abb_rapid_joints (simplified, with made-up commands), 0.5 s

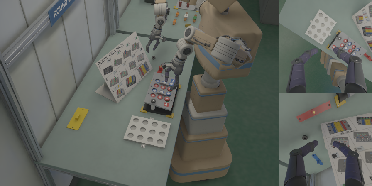R joints 101 44 -113 127 -70 -16 136, 354 -271 162, 22 1 -98, 80 57 19, 40, tips 0 -29 146, 0 28 147. L joints 140 38 -118 129 -69 18 -80, 361 261 334, 24 -1 -97, 22 -97 6, 43, tips 0 30 146, 0 -30 146. Torso joints 597. Base. Camera 684 1331 1369, -11 -70 -71, -99 15 0
T_ROB_R: MoveAbsJ [100.9,43.9,-112.7,127.1,-70.3,-15.6,136.2], v10, fine, tool0;
T_ROB_R: g_MoveTo 40.4;
T_ROB_R: Set_thumb [0.0,-28.9,146.1];
T_ROB_R: Set_index [0.0,28.1,146.6];
T_ROB_L: MoveAbsJ [139.6,38.4,-118.4,128.8,-68.8,17.7,-79.9], v10, fine, tool0;
T_ROB_L: g_MoveTo 43.4;
T_ROB_L: Set_thumb [0.0,30.2,146.2];
T_ROB_L: Set_index [0.0,-29.8,146.4];
Set_torso [596.9];
Set_base [0.0,0.0,0.0];

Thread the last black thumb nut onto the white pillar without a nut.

T_ROB_R: MoveAbsJ [95.8,56.7,-118.6,116.3,-65.3,-8.6,85.3], v300, fine, tool0;
T_ROB_R: g_MoveTo 40.1;
T_ROB_R: Set_thumb [0.0,-29.7,145.6];
T_ROB_R: Set_index [0.0,28.0,146.7];
T_ROB_L: MoveAbsJ [139.5,38.4,-118.4,128.7,-68.8,17.7,-80.0], v10, fine, tool0;
T_ROB_L: g_MoveTo 43.0;
T_ROB_L: Set_thumb [0.0,30.1,145.5];
T_ROB_L: Set_index [0.0,-29.5,146.5];
